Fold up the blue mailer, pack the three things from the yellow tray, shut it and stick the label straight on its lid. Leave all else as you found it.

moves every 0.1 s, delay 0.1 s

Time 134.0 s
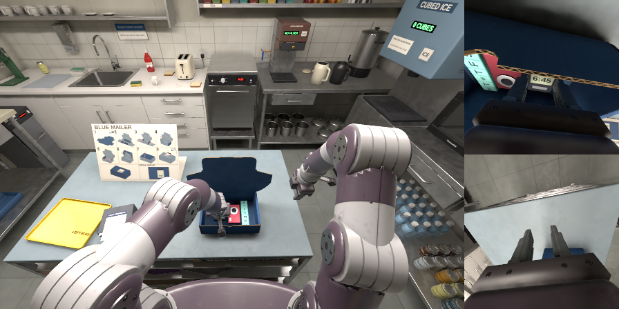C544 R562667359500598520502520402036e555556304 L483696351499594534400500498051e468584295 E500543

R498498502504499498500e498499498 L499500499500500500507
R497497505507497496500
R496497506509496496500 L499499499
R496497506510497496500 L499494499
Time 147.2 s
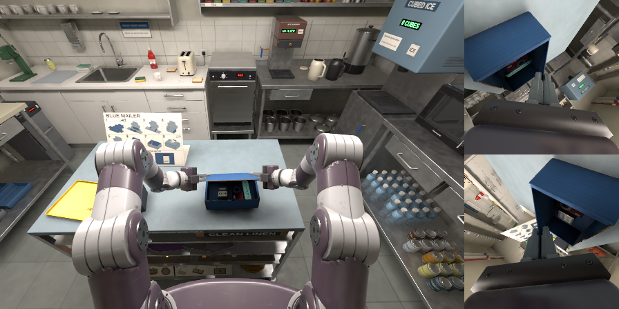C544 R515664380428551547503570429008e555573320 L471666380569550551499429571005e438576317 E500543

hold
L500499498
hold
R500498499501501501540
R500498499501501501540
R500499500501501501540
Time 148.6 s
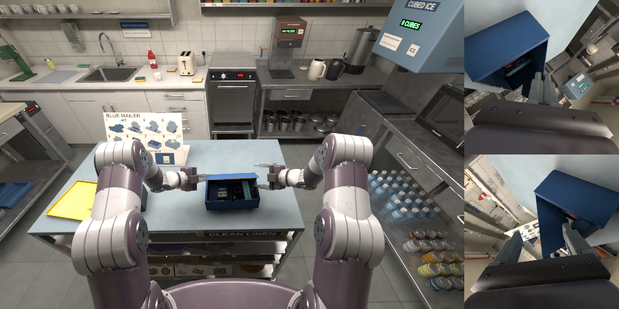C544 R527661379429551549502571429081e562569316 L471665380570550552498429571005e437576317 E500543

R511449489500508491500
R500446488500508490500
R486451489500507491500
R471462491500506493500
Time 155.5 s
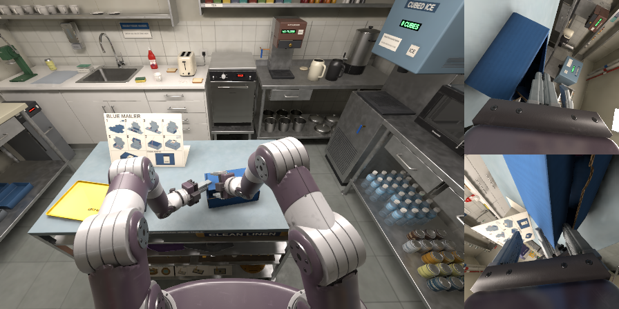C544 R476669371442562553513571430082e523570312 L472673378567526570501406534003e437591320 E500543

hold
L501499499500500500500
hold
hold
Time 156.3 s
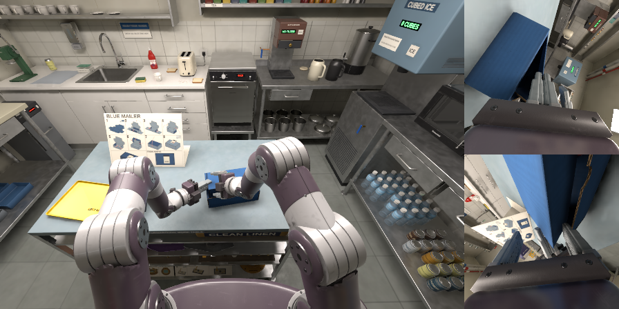C544 R476668371442562553513571431081e524569311 L472673378567526570500406535027e437591320 E500543

R528501480 L491496487
R528505480501501500500 L482494476500501501497
R517510488 L477492473
R506515496 L477491476
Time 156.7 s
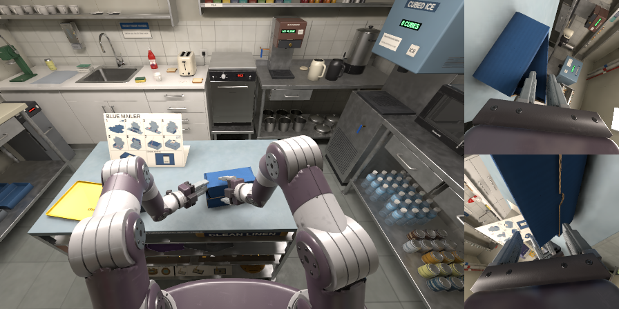C544 R487670363443561554512572431081e528569311 L466671371567526569502406534024e430588315 E500543

R501518498 L486494487
R501518496 L497498496
R502519495
R502519495 L502499499500500500503
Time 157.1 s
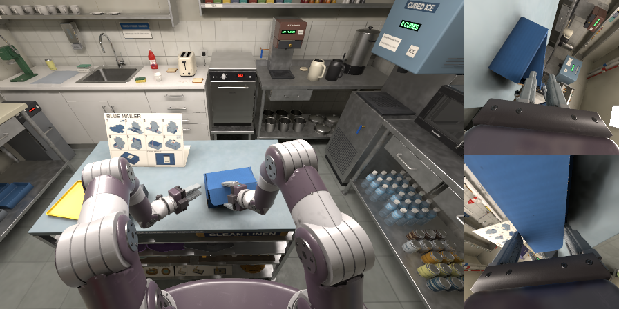C544 R488677362443561554512572432082e528575315 L462669367567526569502406534024e428586314 E500543

R501517496
R500515497
R500512499 L500499500
R500510499
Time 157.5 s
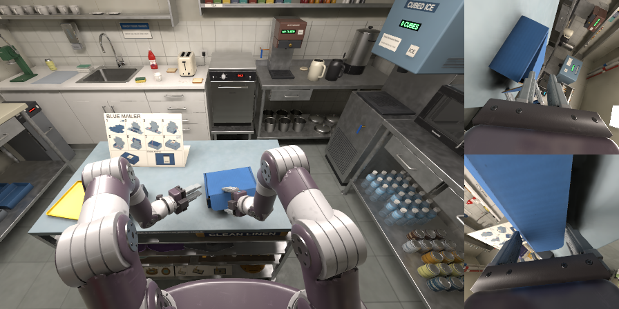C544 R488684361443561555512572432084e526581318 L462669367567526569502406534027e428586314 E500543

R501506499
hold
hold
hold
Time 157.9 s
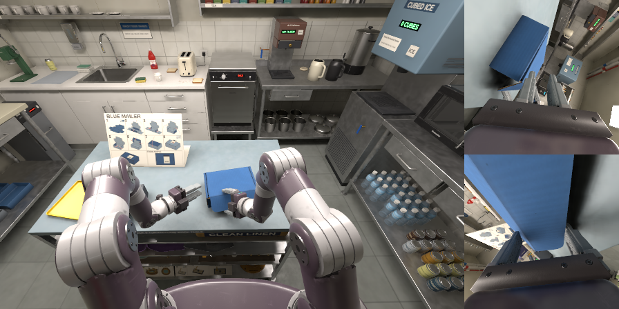C544 R488686362442560555512573433084e527582319 L462669367567526569502406534027e428586314 E500543

R501502499
L501499500
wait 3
R501496498
R501489497
R502480497 L501499499
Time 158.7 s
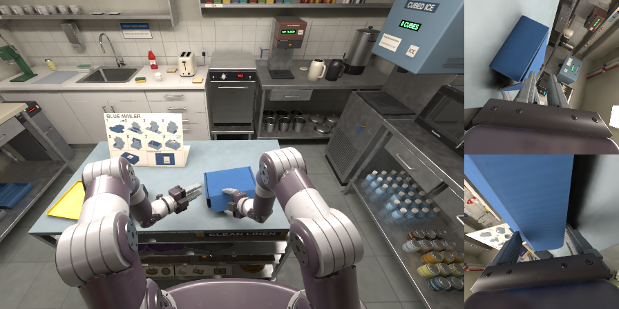C544 R488685361443561555512573432083e527580317 L462669367567526569502406534027e428586314 E500543

R502474496
R501469497
R500465499
R500471501 L501499499
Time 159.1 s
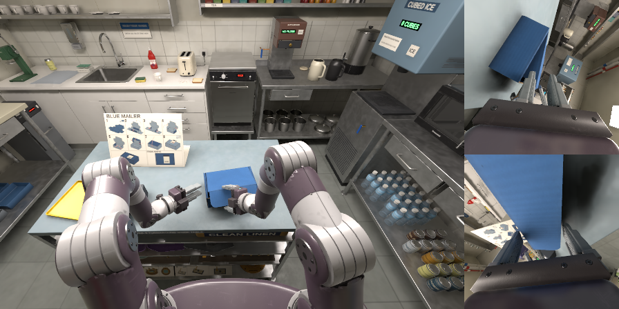C544 R488673360443561555512572432081e529569310 L462669367567526569502406534027e428586314 E500543

R500485501
hold
hold
hold
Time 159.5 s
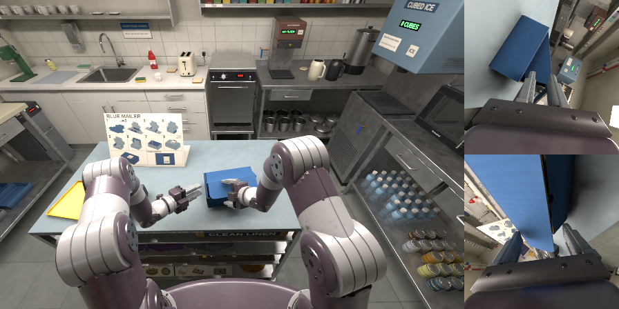C544 R488668361443562554512572431081e529566309 L462669367567526569502406534027e428586314 E500543

hold
R501499499
R501496499
R501487500499500500500
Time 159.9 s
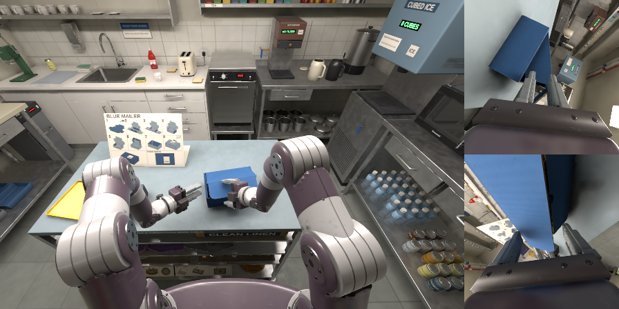C544 R488667361443561554512572431081e530566308 L462669367567526569502406534027e428586314 E500543

R501478501
R500471503
R499468505
R499470507
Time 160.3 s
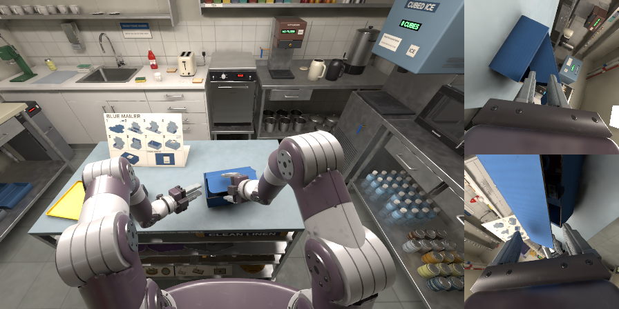C544 R488656362443562554512571431081e532558302 L462669367567526569502406534027e428586314 E500543

R500473504
R502479494
R504485483
R505492473500500500500
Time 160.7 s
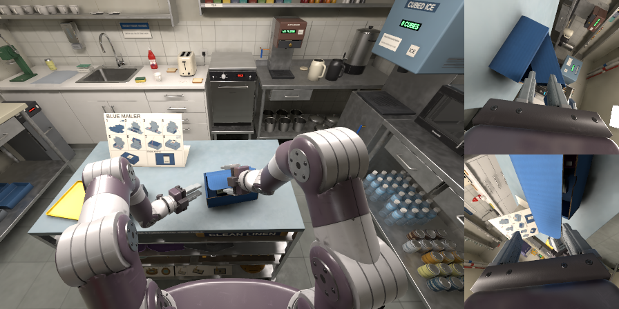C544 R489647360443562554512571431081e534552294 L462669367567526569502406534027e428586314 E500543

R505498471
R503500483
hold
hold
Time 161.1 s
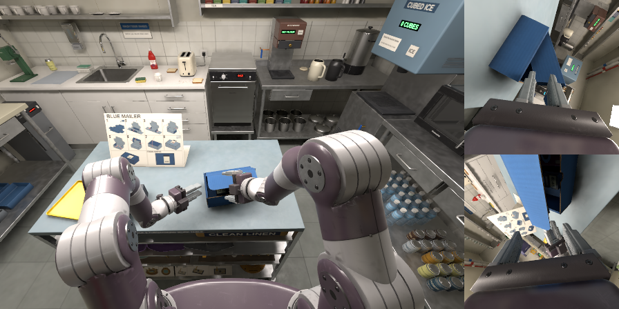C544 R490647353443562554512571431081e535550290 L462669367567526569502406534027e428586314 E500543

hold
R524499503500498501474 L499498502497499499528
R547499507500496503500 L497498506494497499500
R557500509500495504500 L498498508492496499500
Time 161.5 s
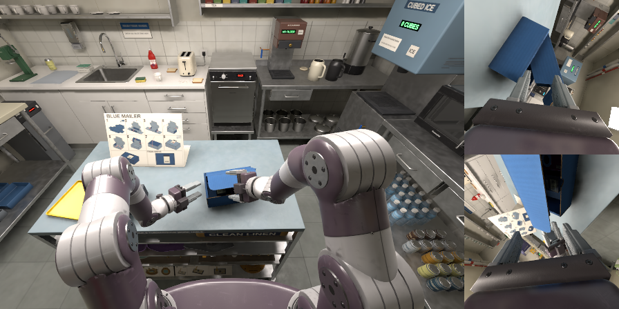C544 R500646355440561552513571431055e541550293 L461669369566529569500408538055e429585314 E500543

R557501510500495504500 L498498508492496499500
R556500510499496504500 L497499508492497499500
R555500510499496504500 L496499508493497498500
R552502513500495503500 L496498508493497498500
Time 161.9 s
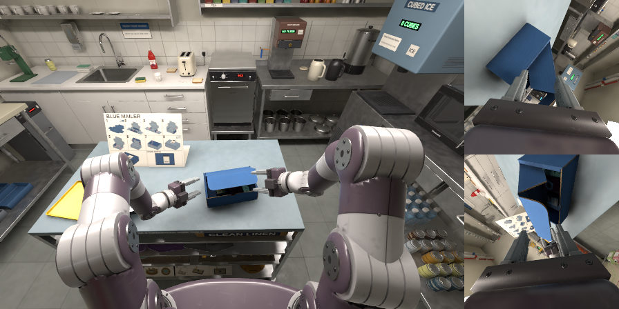C544 R523646360432557546513571431055e556553299 L459669372563535569496413549055e429582314 E500543

R547507518500495503500 L496498508492497499500
R529516529500495504500 L496498508492496499500
R508525539500496504500 L496499508493496499500
R494530545500496504500 L495499508493497498500
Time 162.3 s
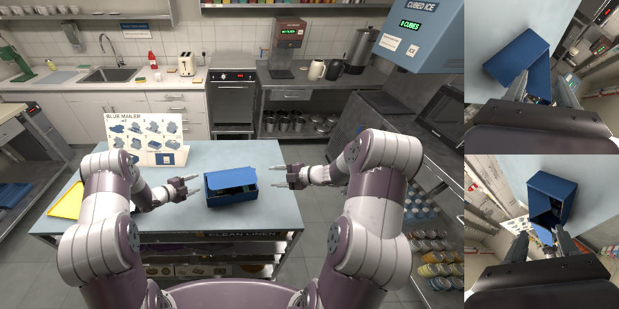C544 R535653373426553540514571431055e566566311 L457669376560542568491419558055e430579314 E500543

R490530545500497503500 L495499508492497498500
R488531544501497503500 L495498507492497499500
R489527541501497503500 L496498506493497499500
R493517525 L498498504496498499500
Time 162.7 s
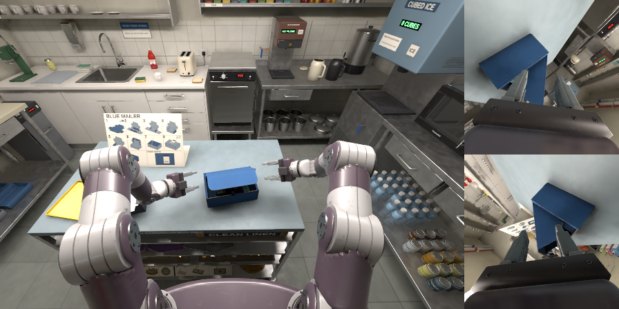C544 R531667391421550535515572432055e566586325 L456669379559548565486427567055e431577314 E500543

L500499501
R498499500
hold
R499499499
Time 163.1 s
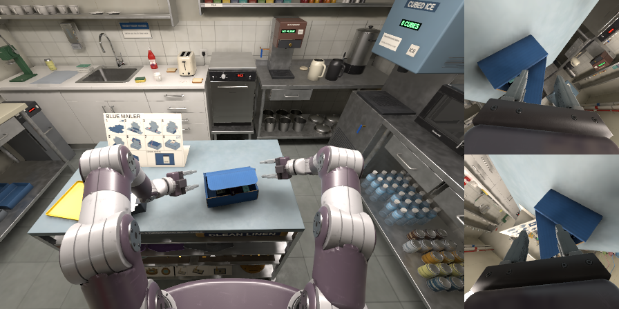C544 R530668393421549535515572432055e565588327 L456668380559549565486428568055e431577314 E500543

hold
R500500500
R500499500
hold
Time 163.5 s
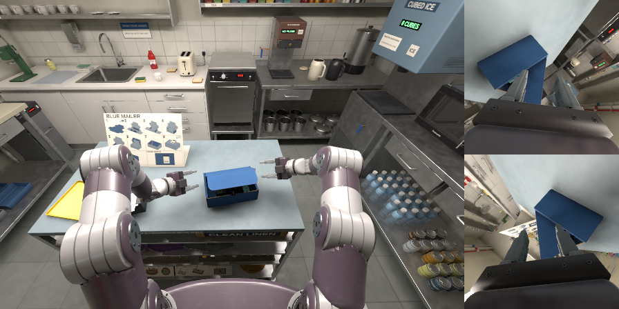C544 R530669394421549535515572432055e565589327 L456669380559549565486428568055e431577314 E500543

hold
hold
R489499498 L510499501499500500500
R478498498499500500500 L521499503498500499500
R474497498498500500500 L525498504
